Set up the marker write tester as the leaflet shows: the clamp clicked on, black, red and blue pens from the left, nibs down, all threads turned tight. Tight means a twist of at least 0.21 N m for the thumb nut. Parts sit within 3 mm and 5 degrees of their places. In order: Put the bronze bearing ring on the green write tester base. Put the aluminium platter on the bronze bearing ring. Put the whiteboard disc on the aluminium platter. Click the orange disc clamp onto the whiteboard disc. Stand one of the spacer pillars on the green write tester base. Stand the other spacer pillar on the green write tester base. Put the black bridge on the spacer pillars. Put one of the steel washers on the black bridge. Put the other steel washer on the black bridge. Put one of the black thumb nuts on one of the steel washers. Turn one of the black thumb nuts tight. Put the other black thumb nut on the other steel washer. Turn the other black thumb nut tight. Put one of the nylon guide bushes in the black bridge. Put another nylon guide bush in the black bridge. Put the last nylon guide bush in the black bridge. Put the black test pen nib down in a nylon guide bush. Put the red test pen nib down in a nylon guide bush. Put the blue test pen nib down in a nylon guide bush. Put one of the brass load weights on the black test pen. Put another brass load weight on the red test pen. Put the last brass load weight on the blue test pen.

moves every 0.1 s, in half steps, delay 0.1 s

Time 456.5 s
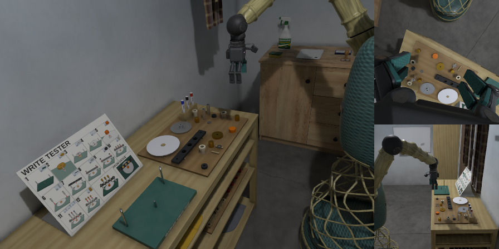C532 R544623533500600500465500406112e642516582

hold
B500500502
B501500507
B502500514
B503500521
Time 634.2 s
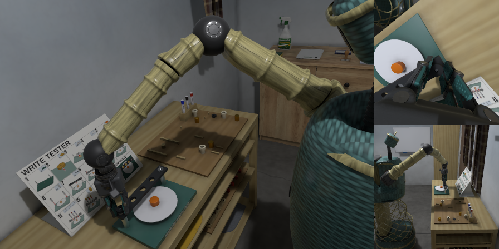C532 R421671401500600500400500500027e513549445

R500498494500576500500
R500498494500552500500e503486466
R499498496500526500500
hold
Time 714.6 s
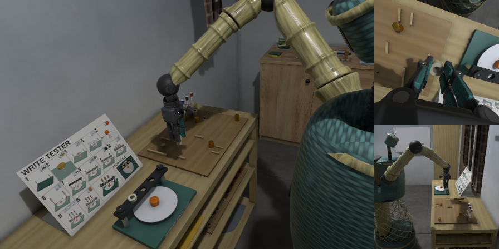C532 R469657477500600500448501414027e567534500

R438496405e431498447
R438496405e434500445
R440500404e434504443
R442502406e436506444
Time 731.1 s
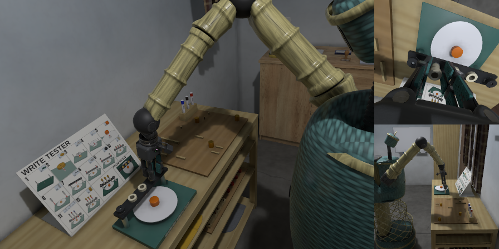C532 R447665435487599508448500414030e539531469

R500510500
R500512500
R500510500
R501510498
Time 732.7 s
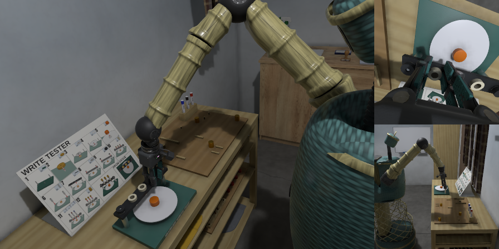C532 R447672435487599508448500414038e535533467

hold
R500498500
R500490500
R501476504e517494515
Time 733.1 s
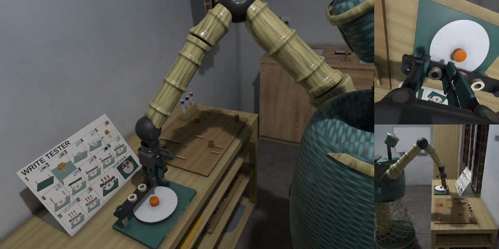C532 R447671435487599508448500414039e535533467

R505460514
R509458537
R514462566
R516472587499500498500e551502567
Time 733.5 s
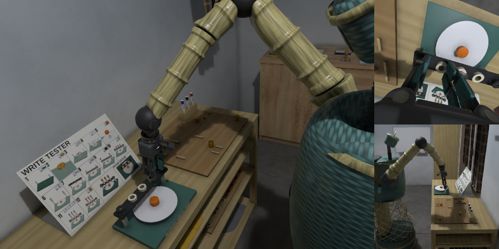C532 R449663443487599508448500414039e543531473

R519478600e552512578
R522484607499500498500
R522484607499500498500
R522486605499500498500e550516563
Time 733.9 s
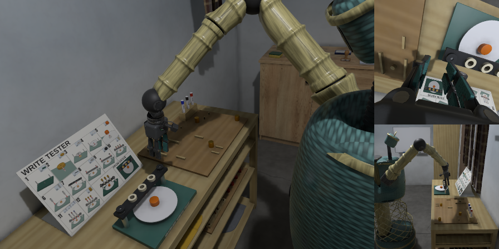C532 R453658465489599506449499414039e554533489

R522488605499500496500e548520560
R522492607e545522555
R522492605499500496500e544522553
R522490605e543522549
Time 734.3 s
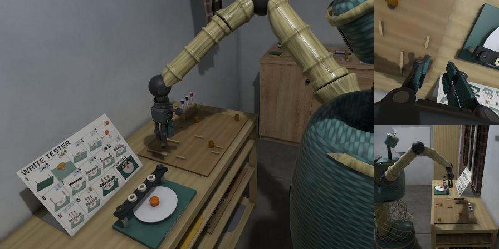C532 R458656488491600504449499414039e565538503

R522490607501500498500e542524546
R522492605499500496500e538526543
R520494605e533526540
R520496605e532526537
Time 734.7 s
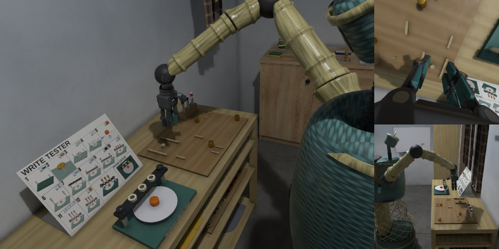C532 R462655511493600503449499414039e574544513

R523494607501502496500e530528535
R523494607499502496500
R520496605499500498500
R520496605499500498500
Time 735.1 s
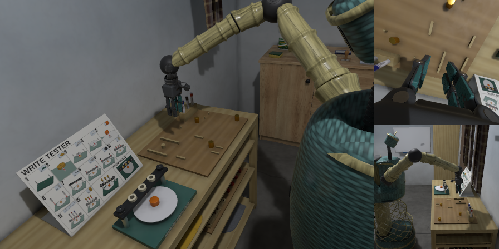C532 R467654535496600502449499414039e580550520

R522496605e516532527
R522498605501500498500e513534528
R522498605501500496500e508534525
R521498603499500496500
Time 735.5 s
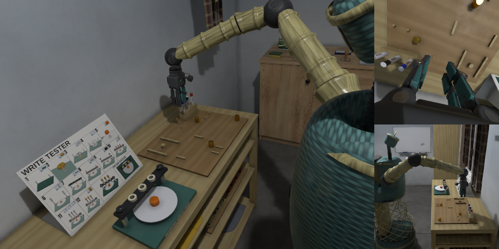C532 R472653558498600501449499414039e583558526

R521500601
R519502592
R518502581501500498500
R513502568e491530512
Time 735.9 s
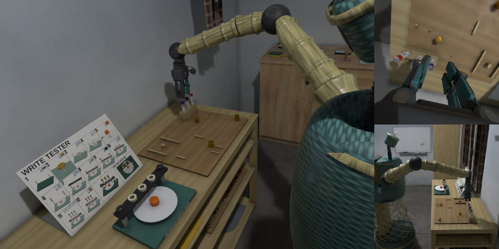C532 R476653576499600499449499414039e582563529

R509504554e493526511
R508506541e494520509
R507504529
R504504518
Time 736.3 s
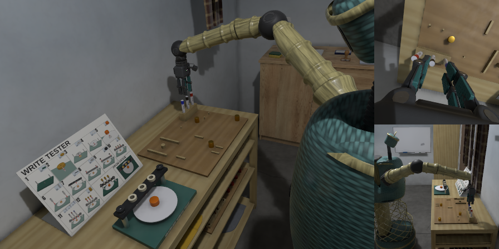C532 R478655588500600499449499414039e580569532

R502504509
hold
R500500500
hold
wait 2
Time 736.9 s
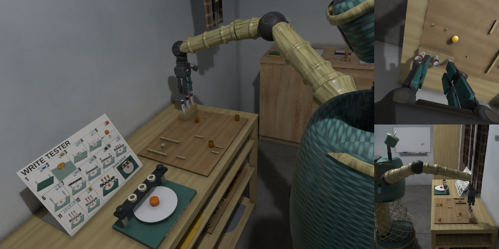C532 R478656590500600500449500414039e580570532

hold
R499498498
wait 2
R501498498
hold
R501498498500500500492
R500504500
R500514500
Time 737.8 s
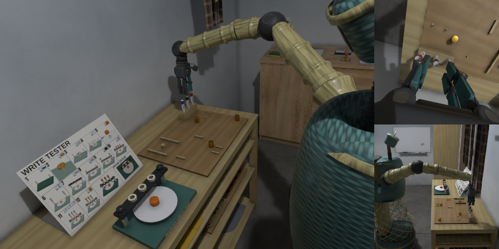C532 R478656590500600500449500414033e580570532

R500528500
R500538500
R500540500
R501538498
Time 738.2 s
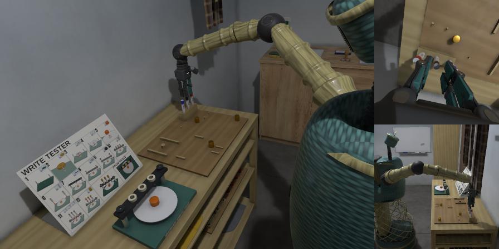C532 R478661590500600500449500414031e579572532

R501528498
R501520498
R501512498
R501506498
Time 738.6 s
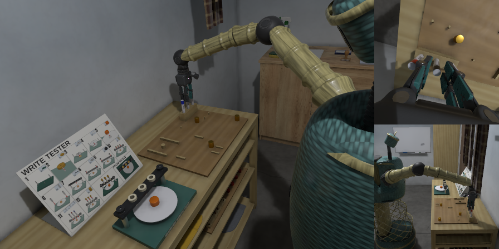C532 R478668590500600500449500414031e578574533

hold
R499500498
hold
hold
R500498500500500500469
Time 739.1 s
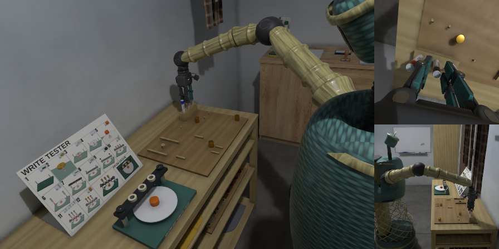C532 R478669590500600500449500414031e578575533

hold
R501498498
hold
R501496498
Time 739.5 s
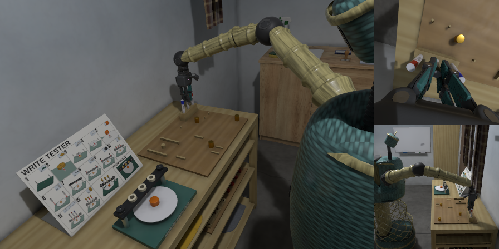C532 R478669590500600500449499414012e578575533

R501490498e504500501
R501480498e504498501
R501466498e505490497
R501450498e503482495
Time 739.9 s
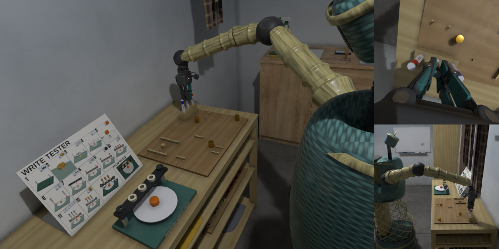C532 R478667590500600500449499414012e578575533

R501440498e504476491
R502436492e509472490
R512442462e529462491
R521450427e551448488
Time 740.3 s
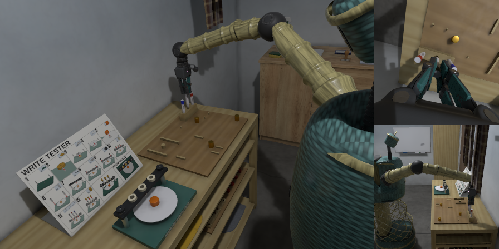C532 R478655590499600500449499414012e580570532

R521460404e552446485
R513470396e542452482
R504478391499500498500e530458481
R497482392e518460480
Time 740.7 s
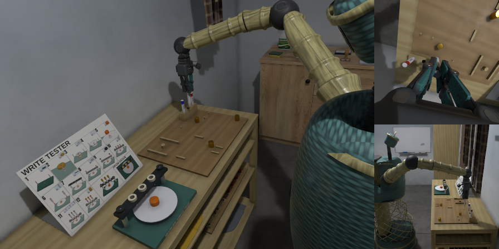C532 R482647571499600501449500414012e591558528

R493482393e508462477
R487484391e500464475
R481486392e492468475
R477488393e484468473
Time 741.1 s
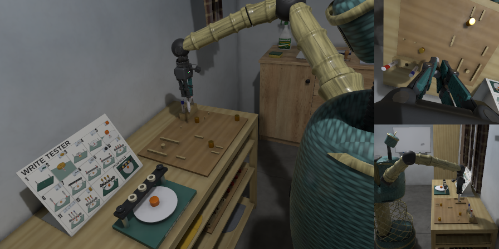C532 R481643545500600500449500414012e593548522

R473486392e479468472
R470486393e475470471
R468488394e469472467
R467490396e465474466
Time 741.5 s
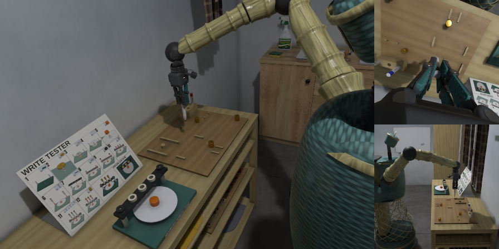C532 R476640525500600500449500414012e589543517

R465490396e462474465
R463490397e458476462
R460490399e454478461
R460492399e453480459
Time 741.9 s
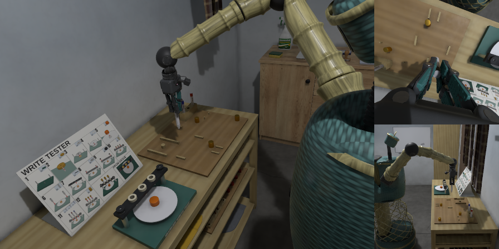C532 R469638503500600500449500414012e580537509

R459492398e451482458
R458492400e450484456
R456492401e448486453
R456494400e446488453
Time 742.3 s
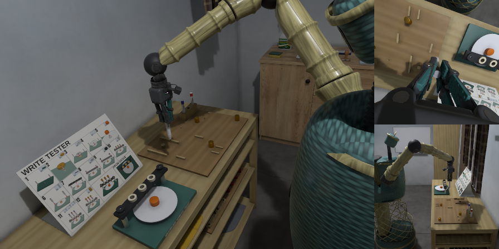C532 R459637479500600500449500414012e566532496

R454496399e445490450
R454496401e445494448
R456498401e446496446
R455498403e446498446
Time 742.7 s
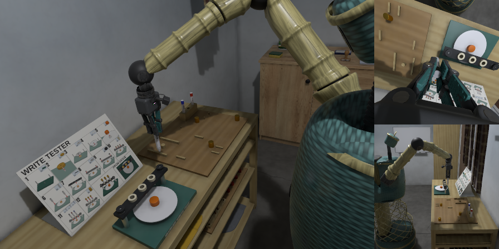C532 R449636457501600500448501414012e554530484

R454500401e444500444
R454500401e445504442
R456502406e449506443
R457506410e450508446
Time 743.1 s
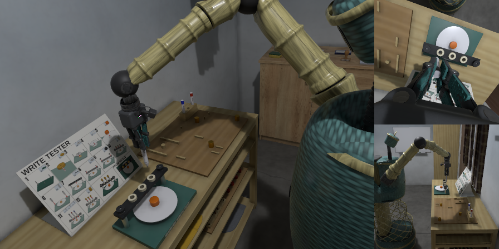C532 R441636439501600500448501414012e544530475

R463508420e455510451
R469510430
R478510442
R483512454
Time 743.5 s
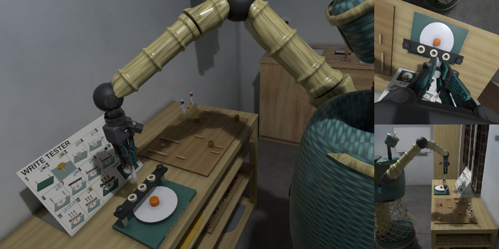C532 R432637421501600500448501414012e534532463

R488514468
R493514480
R497512489
R499508496
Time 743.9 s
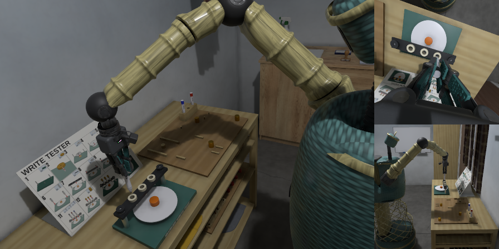C532 R429640414500600500448500414012e530534457

hold
hold
hold
hold
hold
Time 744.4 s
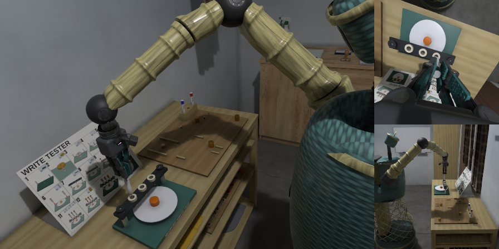C532 R429641413500600500448500414012e529534457

R502500501
hold
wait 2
R498502501
R498506501499500498500
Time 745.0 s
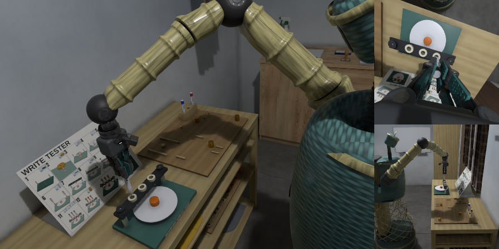C532 R430641413500600500448500414012e529534457

R498510501
R498512501
R500510500e494510507
R502510499e494508507
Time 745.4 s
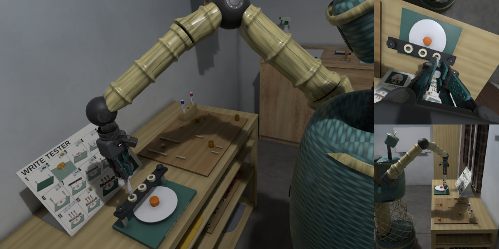C532 R429644413501600500448500414012e528536458

R502512501
R500512500
R500510500
R500510500
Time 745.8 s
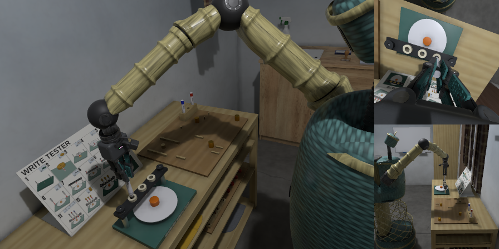C532 R429646413501600499448500414012e527537459

R500510500
R500510500
R500510500
R500510500
